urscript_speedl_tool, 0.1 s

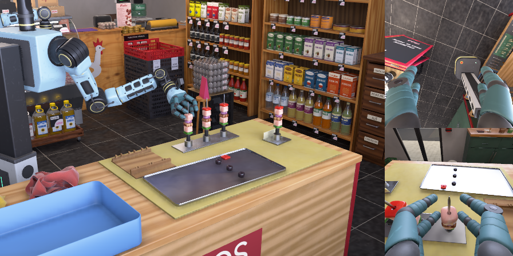R -14 584 1794, 55 53 -64, -75 -1 -66, 39, tips 19 -28 131, 19 28 131, -19 24 130, -19 -24 130. L -756 448 2341, 0 100 0, 84 0 -55, 112, tips 19 66 131, 19 -66 131, -19 -66 131, -19 66 131. Base. Camera 751, 0 34 94, 100 0 0

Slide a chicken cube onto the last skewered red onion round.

speedl(in_tool([0.096, 0.001, -0.060, 0.00, 0.00, 0.00]), a=5) # right
rq_move(165) # right
set_thumb([0.000, 0.000, 0.000]) # right
set_index([0.000, 0.000, 0.000]) # right
set_middle([0.000, 0.015, 0.010]) # right
set_ring([0.000, -0.007, 0.011]) # right
speedl(in_tool([0.000, 0.000, 0.000, 0.00, 0.00, 0.00]), a=5) # left
rq_move(0) # left
set_thumb([0.000, 0.000, 0.000]) # left
set_index([0.000, 0.000, 0.000]) # left
set_middle([0.000, 0.000, 0.000]) # left
set_ring([0.000, 0.000, 0.000]) # left
set_base([0.000, 0.000, 0.00])
